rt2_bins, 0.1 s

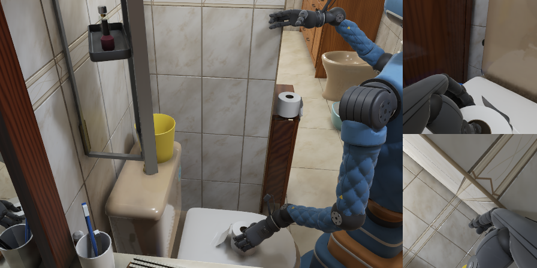R 577 -24 1230, -9 99 -6, 99 9 -4, 96, tips 17 -13 122, 29 106 124, 6 107 125, -18 107 121. L 339 376 519, 63 13 -77, 21 -98 0, 20, tips 17 -28 123, 25 -64 124, 6 -65 124, -14 -62 120. Camera -306 1072 1629, 65 -51 -56, -62 -79 0

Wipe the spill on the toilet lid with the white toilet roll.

0 128 128 128 128 128 128 0 128 128 128 128 128 128 128 128 128 128 128 128 131 131 128 128 128 128 241 128 128 128 128 128 128 128 128 128 128 128 128
